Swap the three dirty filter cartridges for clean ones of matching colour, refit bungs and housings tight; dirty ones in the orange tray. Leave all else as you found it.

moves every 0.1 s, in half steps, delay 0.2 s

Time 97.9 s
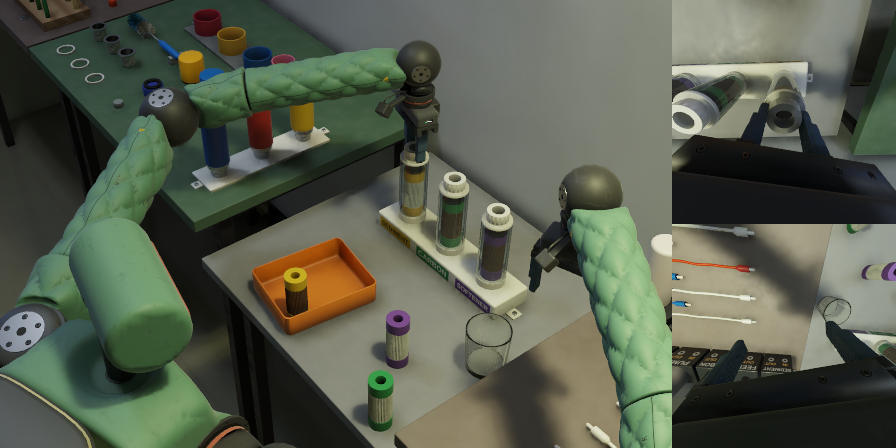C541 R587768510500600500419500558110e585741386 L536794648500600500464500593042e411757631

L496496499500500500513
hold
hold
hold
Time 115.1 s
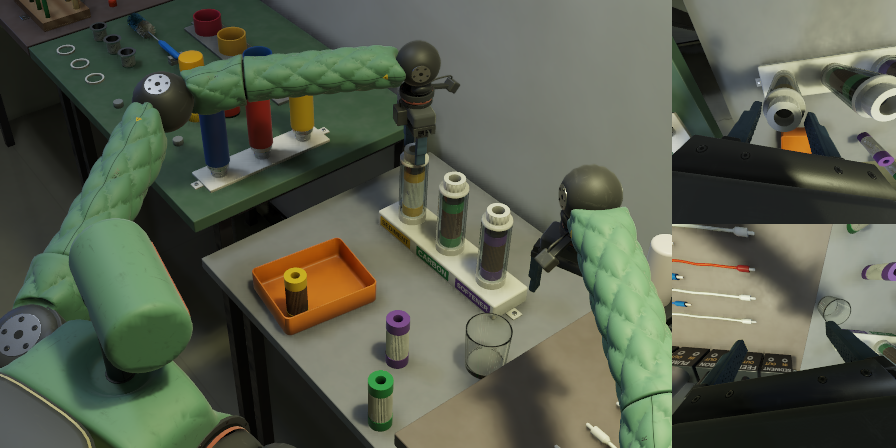C541 R587768510500600500419500558110e585741387 L536794648500600500525500403060e410746628

L499466496500556500500e523500492
L505468491500590500500e527506493
L512472480500608500500e533512493
L519480470500610500500e538516492
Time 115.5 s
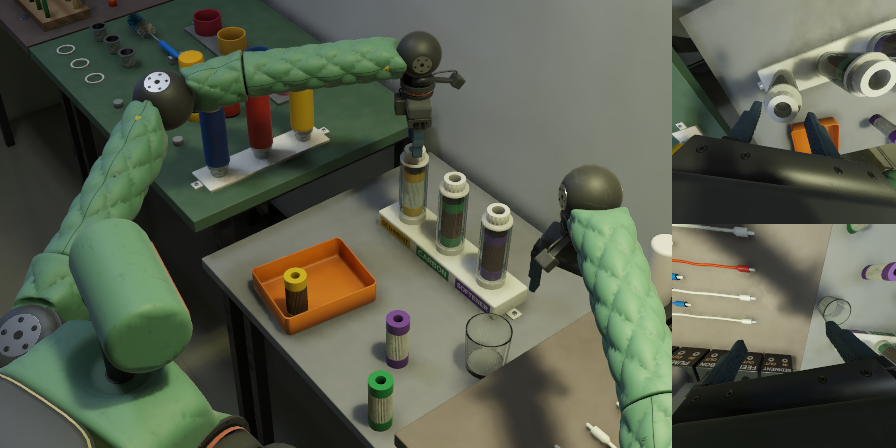C541 R587768510500600500419500558110e585741387 L536788647500600500496500400060e410745627

L523484463500612500500e542520491
L526486457500610500500e542520489
L527492456500610500500e547518488
L529496454500612500500e549520487
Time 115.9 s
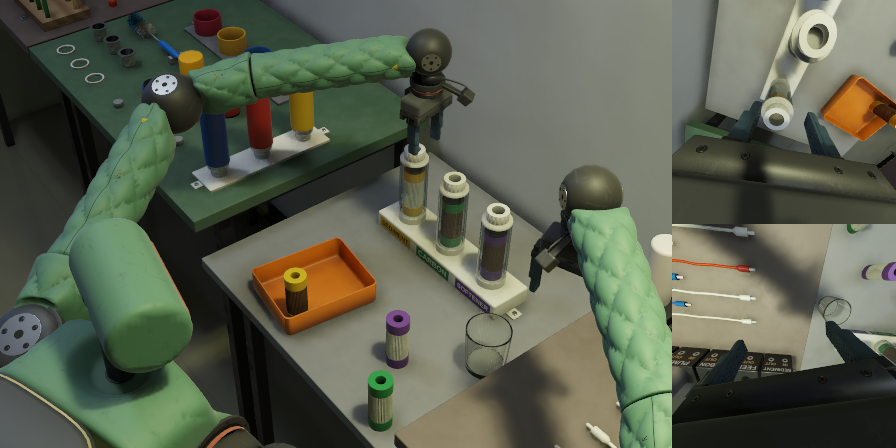C541 R587768510500600500419500558110e585741387 L541784641500600500425500434060e414746626

L529498456500612500500e549522487
L529502456500610500500e547524486
L526504457500608500500e547524486
L526508459500612500500e547526486
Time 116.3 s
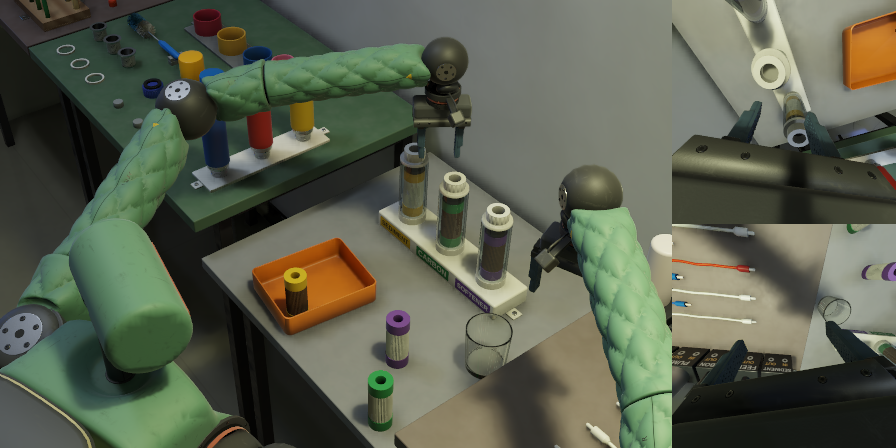C541 R587768510500600500419500558110e585741387 L548784631500600500400500509060e421748625

L522516467500610500500e542530489
L516520473500610500500e533532493
L507524483500602500500e526532497
L502526492500588500500
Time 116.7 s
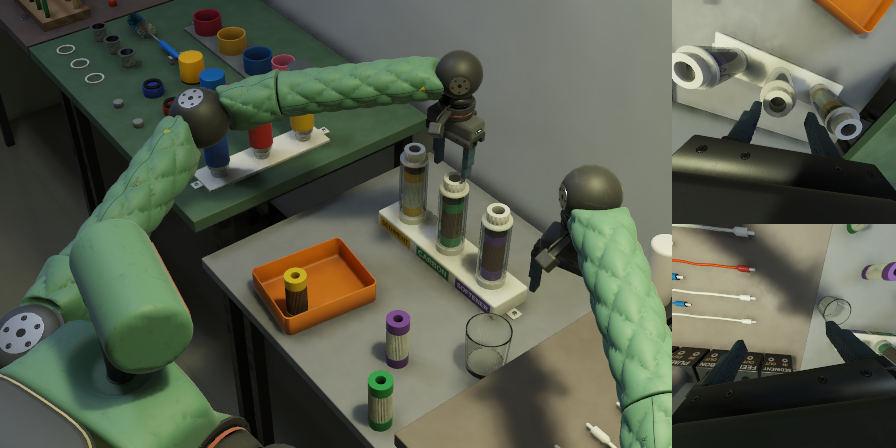C541 R587768510500600500419500558110e585741387 L553787623500600500438500579060e427752623

L499524498500556500500
L496520499
L496514499
L498510499
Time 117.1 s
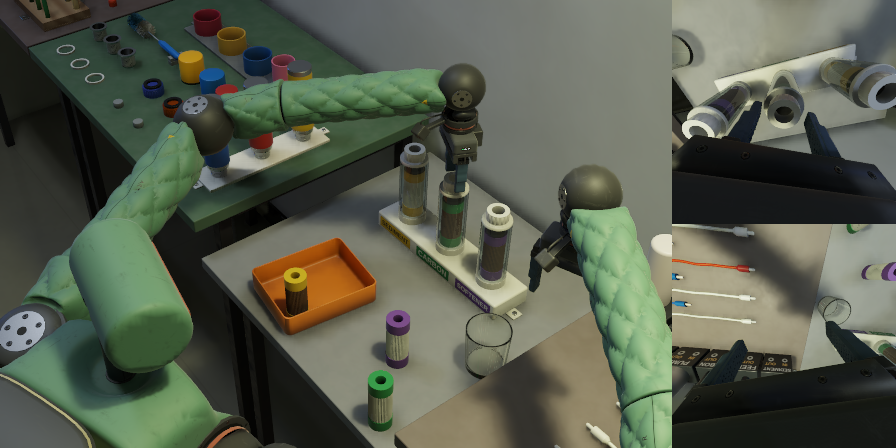C541 R587768510500600500419500558110e585741387 L554793622500600500486500599060e428757624

hold
hold
L496496499
hold
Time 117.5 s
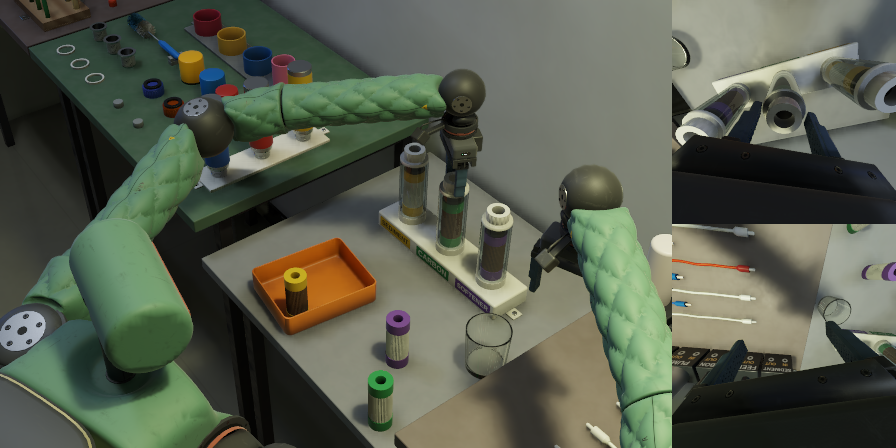C541 R587768510500600500419500558110e585741387 L554795622500600500486500599060e428759624

L496496499498500499470
hold
hold
hold
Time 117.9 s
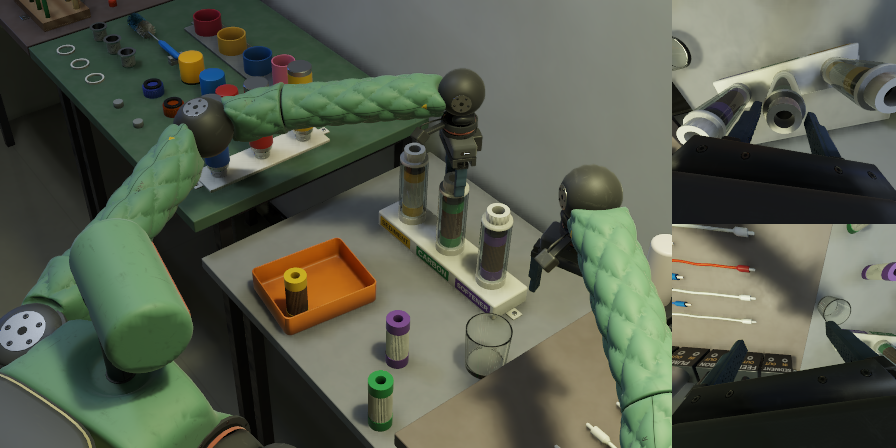C541 R587768510500600500419500558110e585741387 L554795622500600500486500599060e428759624

hold
hold
L496496499502492501500
L496496499502454501500
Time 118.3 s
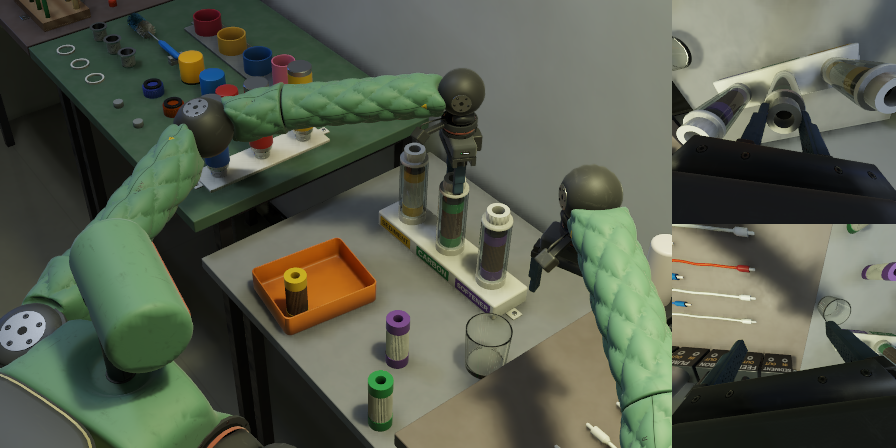C541 R587768510500600500419500558110e585741387 L554795622500600499486501599041e428759624

L498496499500412500500
L498496499501390498500
L496496499501384498500
L498496499500384500500e513488489
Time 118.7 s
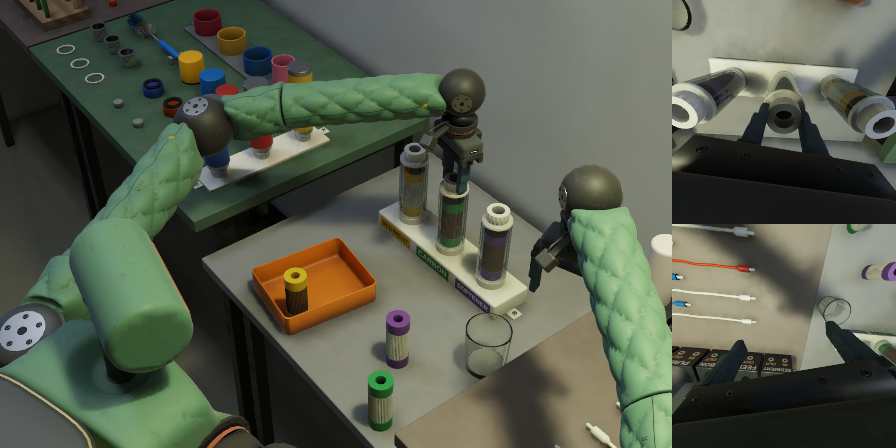C541 R587768510500600500419500558110e585741387 L554795622500600500447500585040e428758624

L498496499500386500500
L496496499501386498500
L496496499500386500500
L498496499500384500500
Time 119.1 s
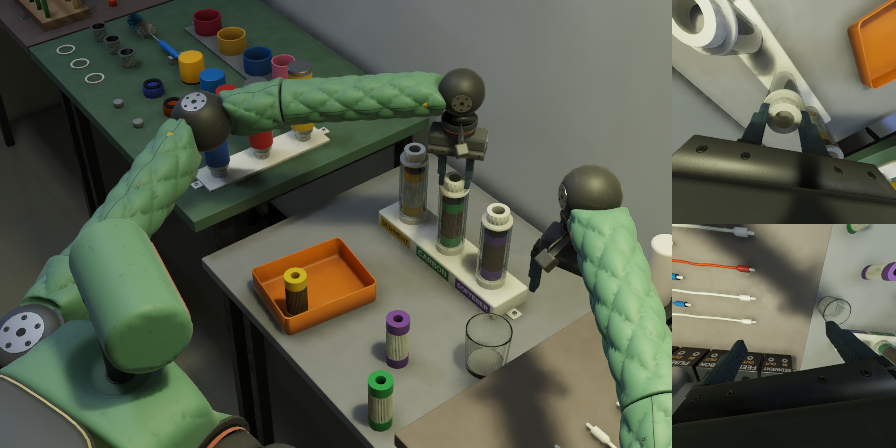C541 R587768510500600500419500558110e585741387 L554795622500600500404500527040e428754623

L496496499500384500500e513488489
L496496499500386500500
L496496499500386500500
L496496499500388500500
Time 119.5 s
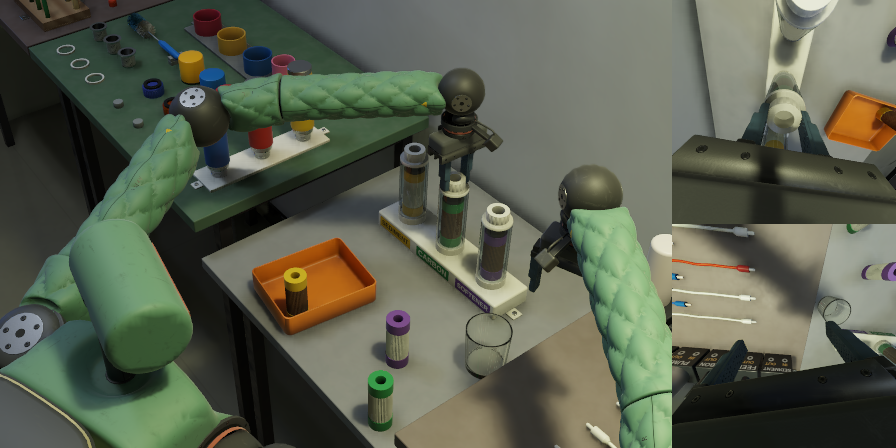C541 R587768510500600500419500558110e585741387 L554795622500600500422500437040e427751623

L496496499500386500500
L496496499500386500500e518482486
L496496499500388500500
L496496499500386500500
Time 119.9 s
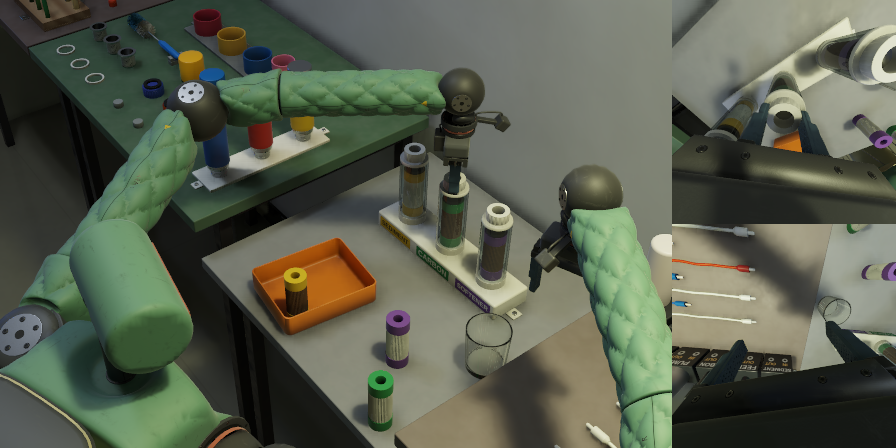C541 R587768510500600500419500558110e585741387 L554795622500600500493500400040e427747621

L496496499500384500500
L496496499500386500500
L496496499500388500500
L497496497500386500500e519482483
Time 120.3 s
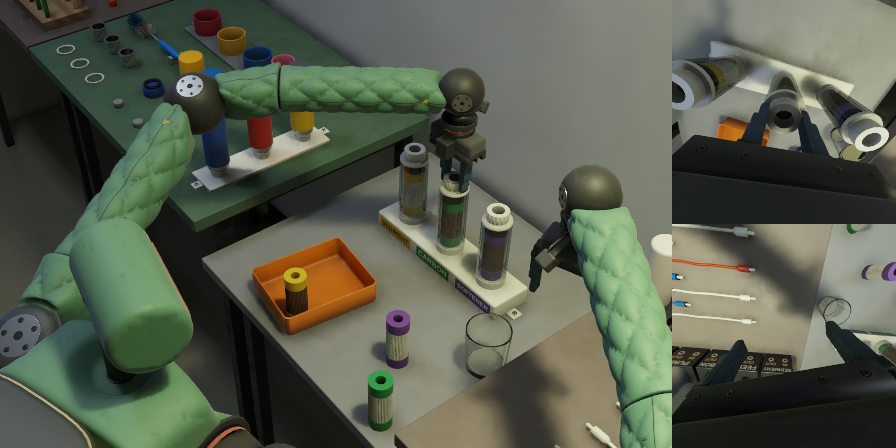C541 R587768510500600500419500558110e585741387 L554795622500600500570500428040e426742620

L496496499500386500500
L496496499498386499500
L496496499498386499500
L496496499500386500500e520480479
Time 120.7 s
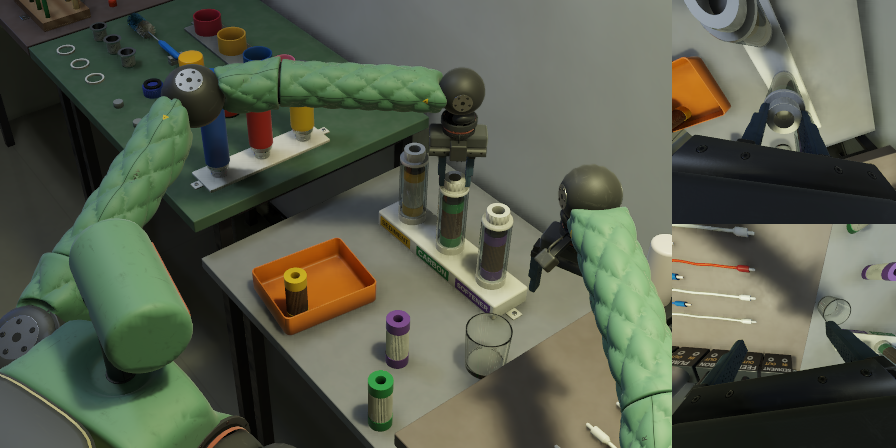C541 R587768510500600500419500558110e585741387 L554795622500600500600500503040e426736617

L499496498500388500500
L499496498500388500500
L496496499500392500500
L496496499500432500500
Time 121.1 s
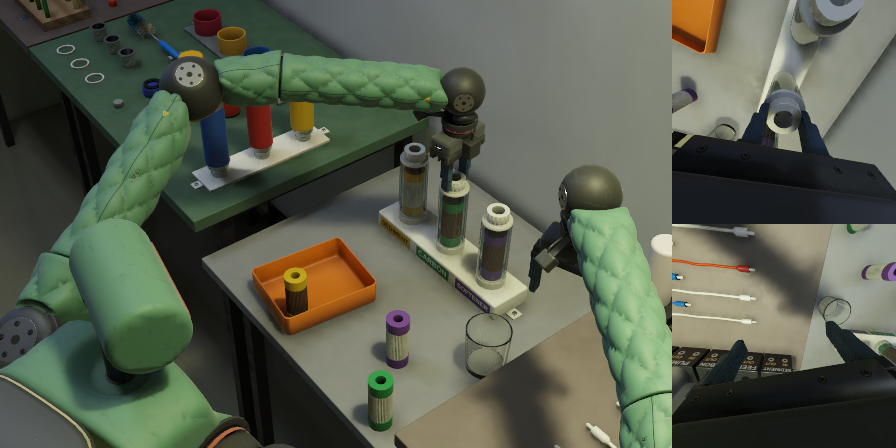C541 R587768510500600500419500558110e585741387 L554794622500600500565500576040e427730614

L496498499500474500500
hold
hold
L498498499500500500514
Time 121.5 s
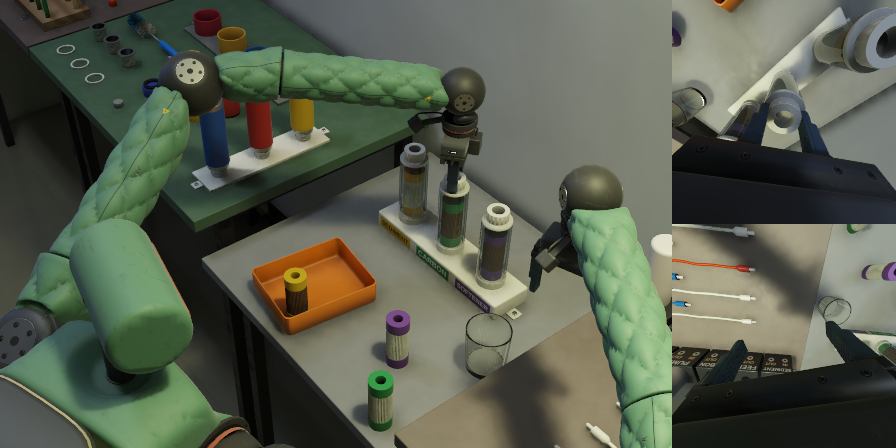C541 R587768510500600500419500558110e585741387 L554794622500600500529500596040e427726611

hold
hold
L496496499
L496496499501508498500
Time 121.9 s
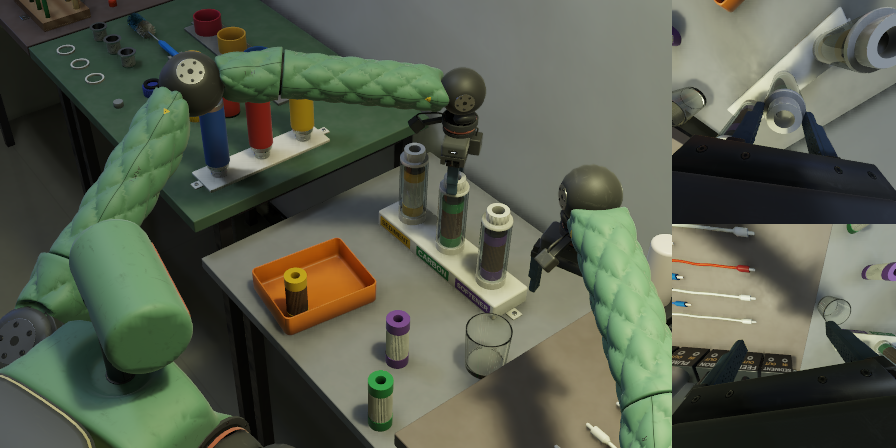C541 R587768510500600500419500558110e585741387 L554795622500600500529500596054e428726611

L496496499501546498500
L496496499500588500500
L496498501500610500500e517540515
L496498501500616500500
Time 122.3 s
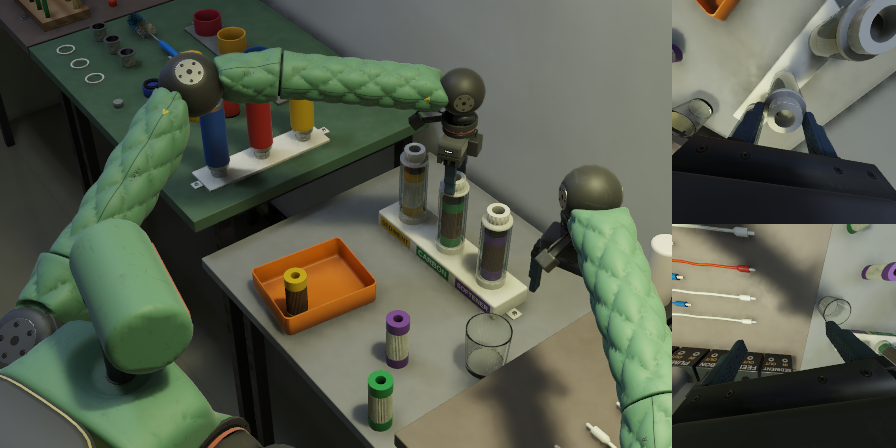C541 R587768510500600500419500558110e585741387 L554794622500600500549500587054e427727612

L496498499500614500500
L497496497500616500500
L498496499500614500500
L498496499500614500500
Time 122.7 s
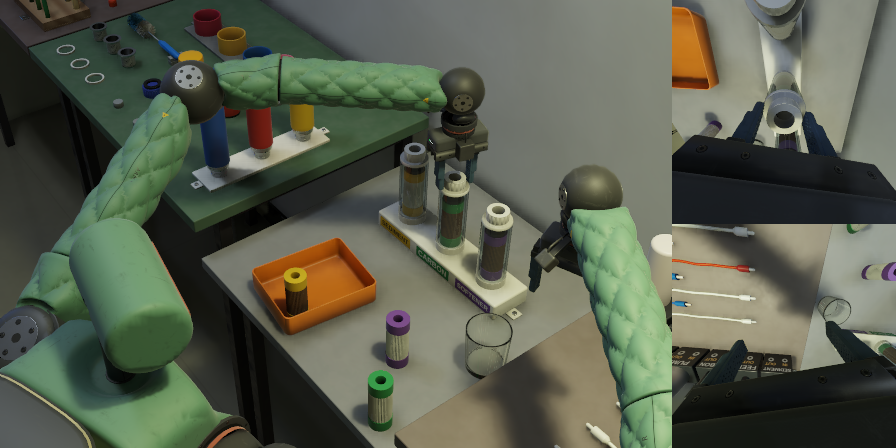C541 R587768510500600500419500558110e585741387 L554794622500600500598500522054e426733616

L496498499500614500500e515536506
L496496499500614500500
L496496499501614498500
L496498499500616500500
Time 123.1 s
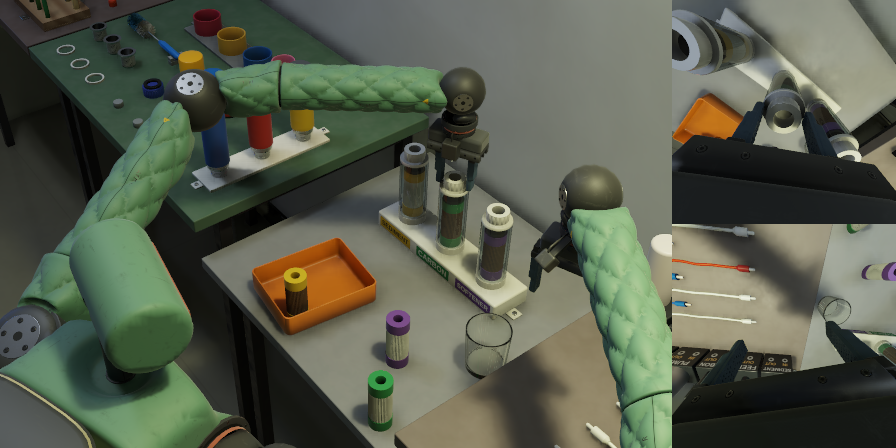C541 R587768510500600500419500558110e585741387 L554794622500600500582500442054e427740619

L496498501500616500500
L499498498500614500500e523528500
L498496499501614498500
L498496499501614498500
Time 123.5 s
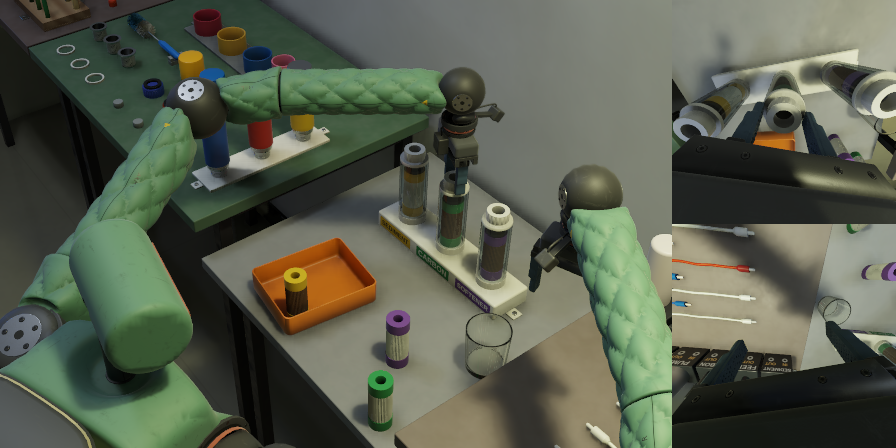C541 R587768510500600500419500558110e585741387 L554795622500600500511500401054e427745621

L496498499500614500500
L496498499500612500500
L496496499500614500500e519524499
L496498499500614500500
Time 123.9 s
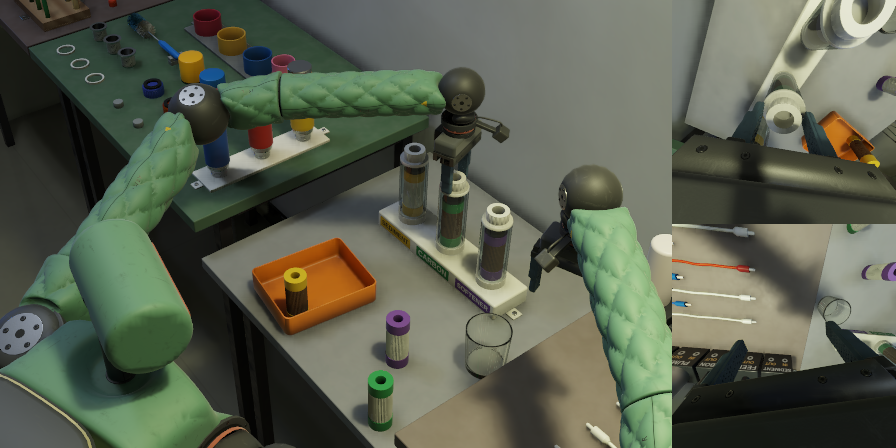C541 R587768510500600500419500558110e585741387 L554794622500600500434500425054e427750622

L499496498500612500500
L498498499500614500500
L496498499500614500500
L496498499500612500500e516518496
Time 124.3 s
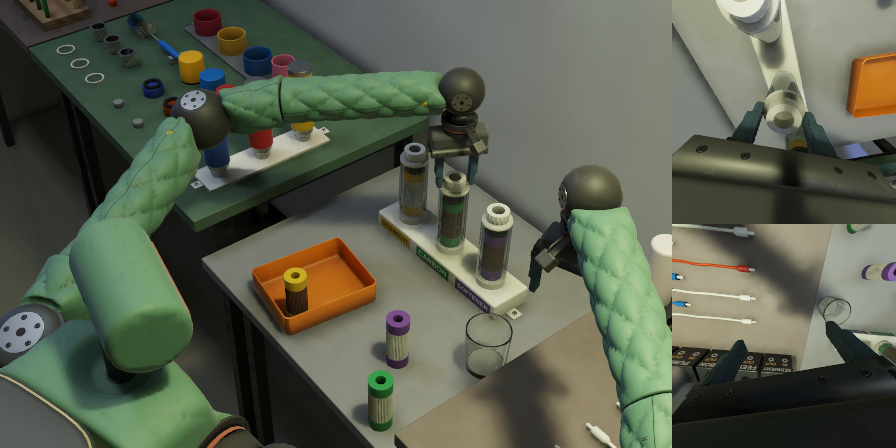C541 R587768510500600500419500558110e585741387 L554794622500600500400500499054e428753623

L496496501500614500500
L496494499500608500500
L496496499500570500500
L498498499501534498476
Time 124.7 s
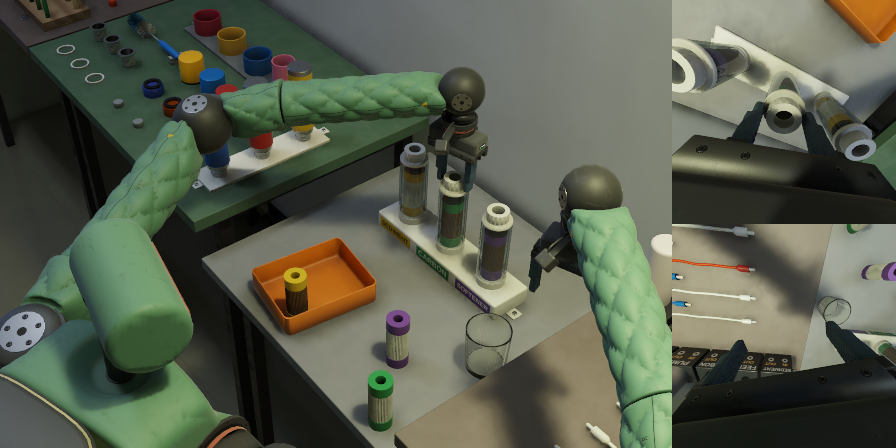C541 R587768510500600500419500558110e585741387 L554794622500600500431500573054e428756624

L498498499501512498500
L496498499500506500500
hold
hold
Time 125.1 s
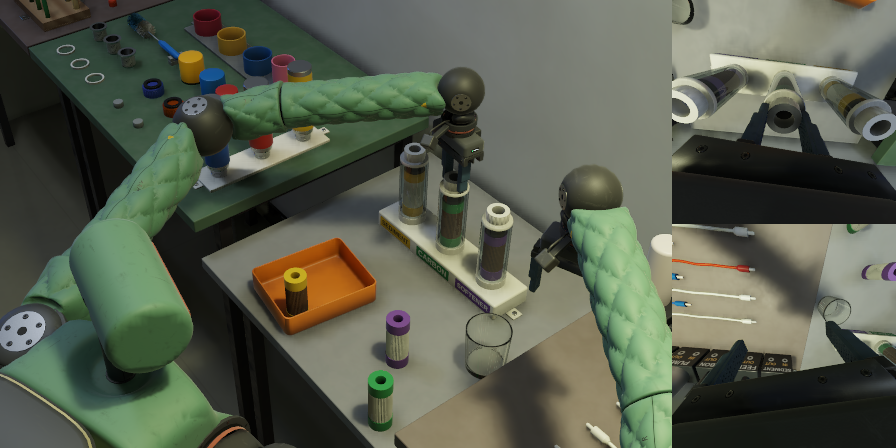C541 R587768510500600500419500558110e585741387 L554794622501600500452500588041e428758624

hold
hold
L496496499500456500500
L496496499500412500500
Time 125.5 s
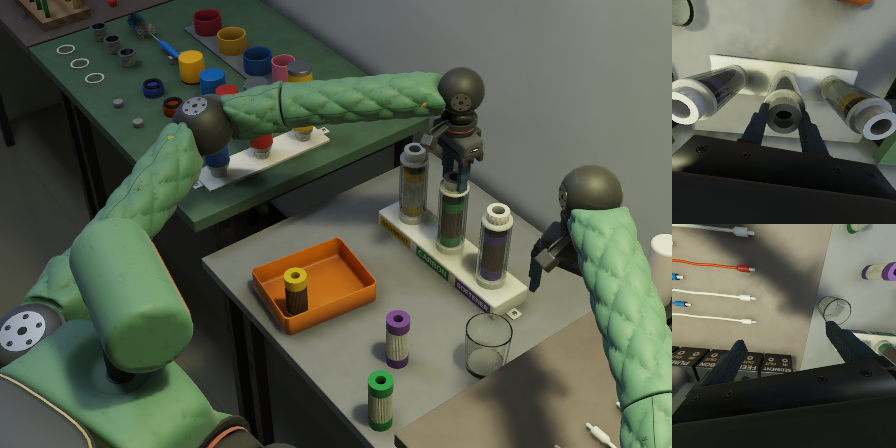C541 R587768510500600500419500558110e585741387 L554794622501600500453500588040e428758624

L496496499500396500500
L496496499500394500500e515490490
L496496499500390500500
L496496499500394500500
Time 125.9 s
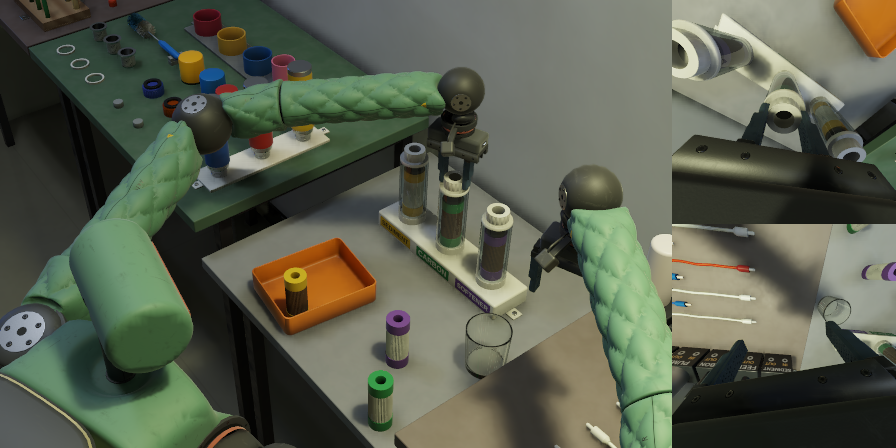C541 R587768510500600500419500558110e585741387 L554794622501600500411500546040e428756624

L496496499500394500500
L496496499498392499500e517490490
L496496499498392499500
L497496497498392499500
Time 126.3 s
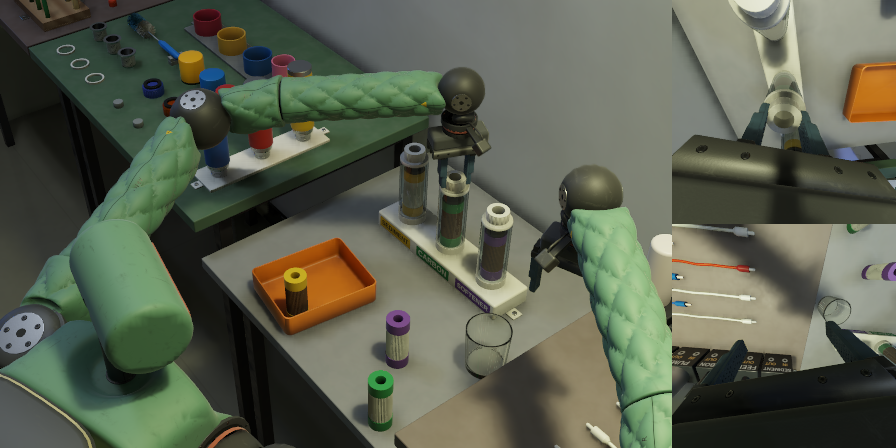C541 R587768510500600500419500558110e585741387 L554794622500600500405500469040e427753623

L499496498498390499500
L498496499498392499500
L496496499498394499500e513488489
L496496499498392499500
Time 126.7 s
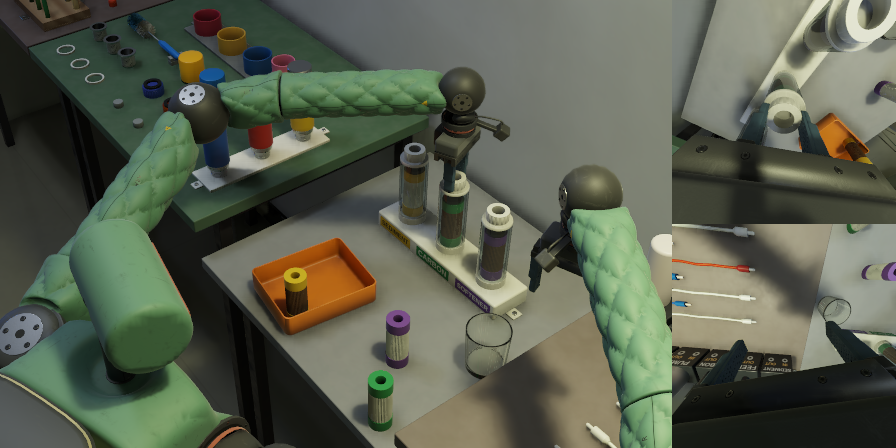C541 R587768510500600500419500558110e585741387 L554794622500600500454500411040e427749622

L496496499498392499500
L496496499498392499500
L499496498498392499500
L499496498501394498500
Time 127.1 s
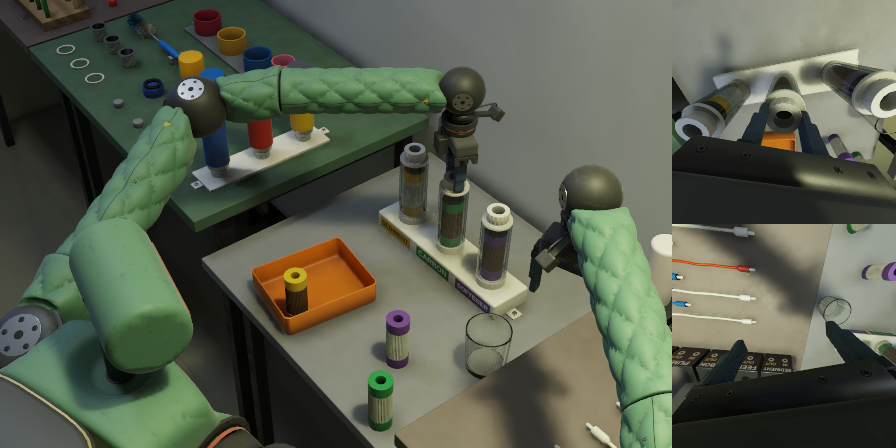C541 R587768510500600500419500558110e585741387 L554794622500600500531500405040e427744620

L496496499501394498500e514482485
L496496499501394498500
L496496499501390498500
L498496499501394498500
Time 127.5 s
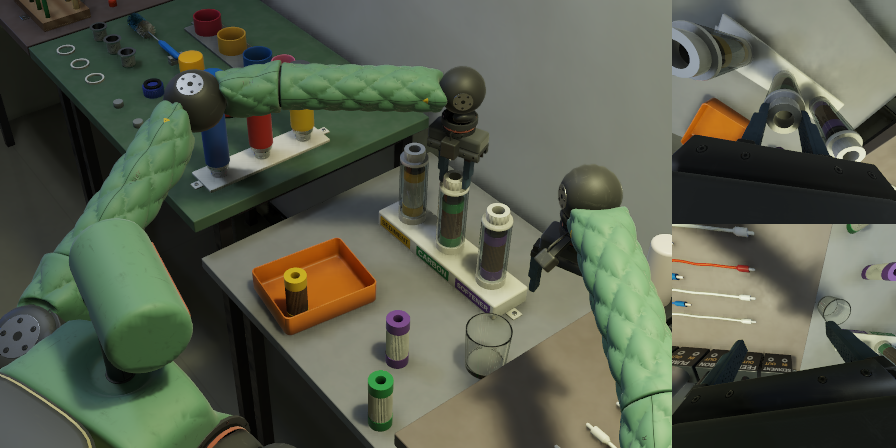C541 R587768510500600500419500558110e585741387 L554794622500600500589500455040e427740619

L498496499501394498500
L496496499501394498500
L498496499501394498500
L498496499500392500500e520480479
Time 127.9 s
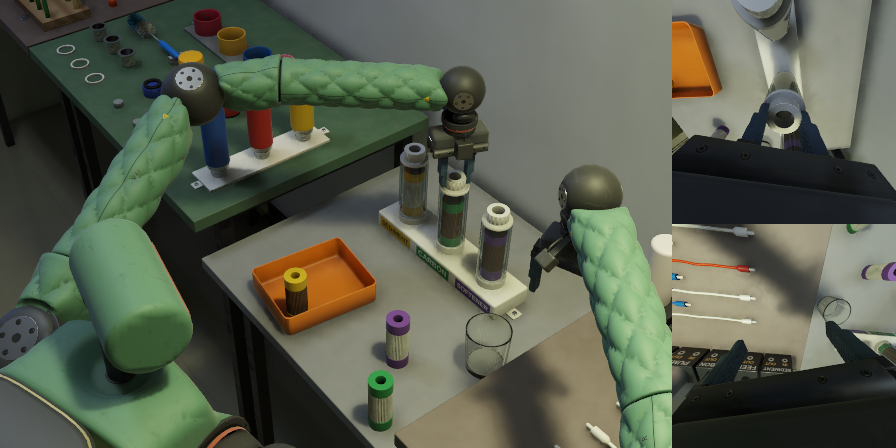C541 R587768510500600500419500558110e585741387 L554794622500600500595500531040e427735616

L496496499500392500500
L496496499500400500500
L496496499500434500500
hold
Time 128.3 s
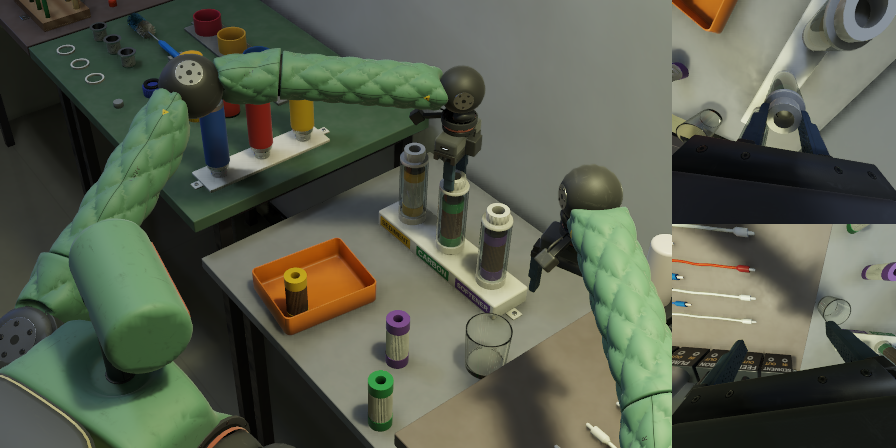C541 R587768510500600500419500558110e585741387 L554794622500600500546500589040e427728613

hold
hold
L496496499500500500514
hold
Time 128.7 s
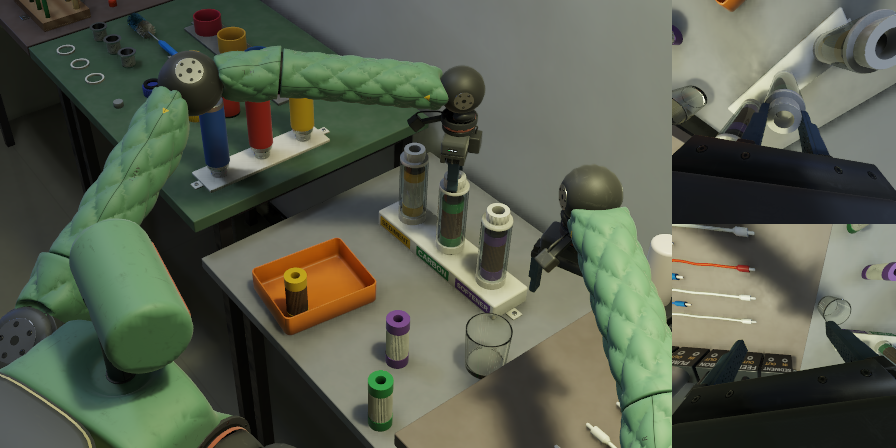C541 R587768510500600500419500558110e585741387 L554794622500600500528500596040e427726611

hold
hold
L498498499
hold
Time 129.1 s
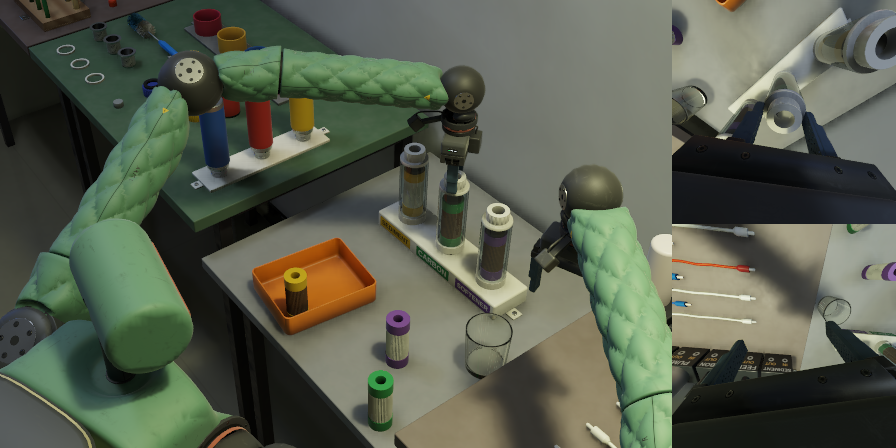C541 R587768510500600500419500558110e585741387 L554794622500600500528500596054e427726611

L496498499500524500500
L496496499500568500500
L496496499500598500500
L498498501501608498500
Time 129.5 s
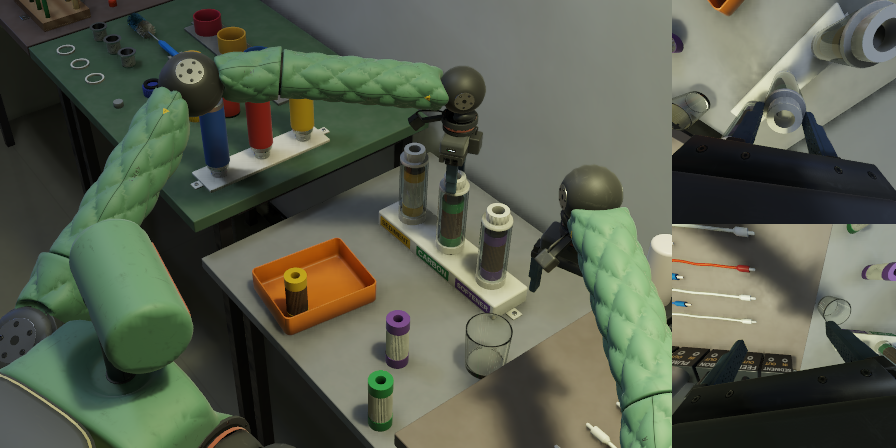C541 R587768510500600500419500558110e585741387 L554794622500600500541500591054e427727612

L496498501501608498500
L496498499500612500500e516536509
L497498497502612501500
L499496498502610499500
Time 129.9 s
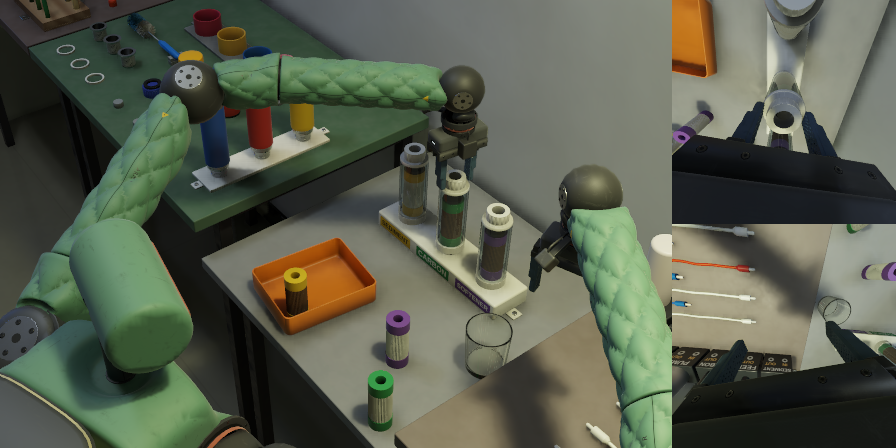C541 R587768510500600500419500558110e585741387 L554794622500600500594500535054e426733616

L498496499500610500500
L496498501500610500500
L496498499500610500500
L496498501500612500500
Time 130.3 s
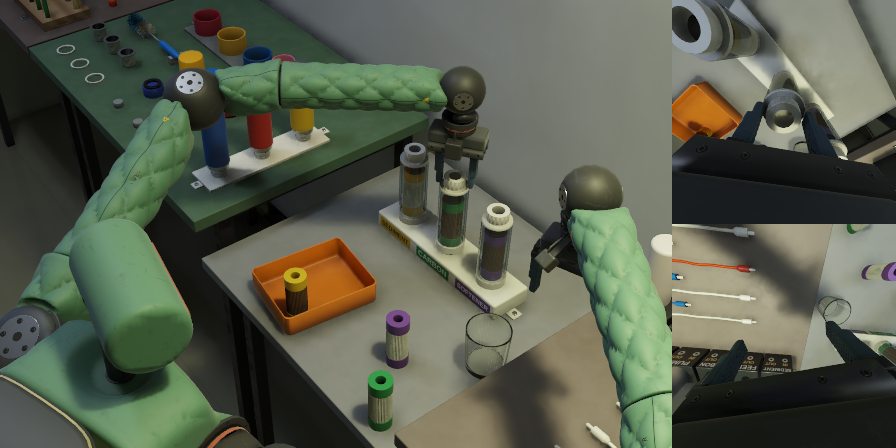C541 R587768510500600500419500558110e585741387 L554794622500600500590500457054e427739618

L496496499500610500500e518528501
L497496497500610500500
L497496497500588500500
L498498499500550500500
